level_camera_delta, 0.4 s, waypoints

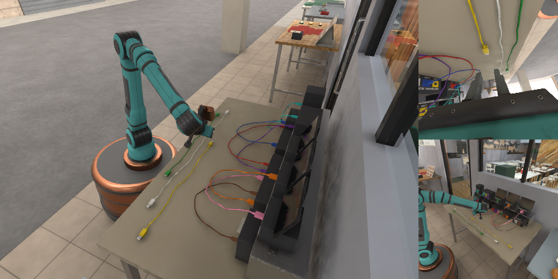R 2 683 970, 33 68 66, -90 0 44, 27. Camera 783, 1 60 80, 100 -1 0

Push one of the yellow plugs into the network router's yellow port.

R511566528500497500500
